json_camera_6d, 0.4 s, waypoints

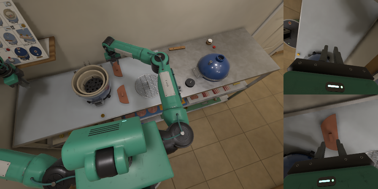R -213 -246 1059, 1 41 91, 95 -28 12, 36. L -654 -56 755, 1 42 91, -50 -78 37, 19. Base. Camera 940, -1 -41 -91
{"right": {"position": [-0.213, -0.246, 1.059], "rotation": [-0.303, -0.867, 0.396, 0.953, -0.278, 0.119], "gripper": 0.036}, "left": {"position": [-0.654, -0.056, 0.755], "rotation": [-0.864, 0.461, -0.202, -0.503, -0.782, 0.368], "gripper": 0.019}, "base": [0.000, 0.000, 0.000]}

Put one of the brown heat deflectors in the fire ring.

{"right": {"position": [-0.213, -0.221, 1.111], "rotation": [-0.302, -0.867, 0.396, 0.953, -0.278, 0.119], "gripper": 0.036}, "left": {"position": [-0.654, -0.056, 0.755], "rotation": [-0.864, 0.461, -0.202, -0.503, -0.782, 0.368], "gripper": 0.019}, "base": [0.000, 0.000, 0.000]}
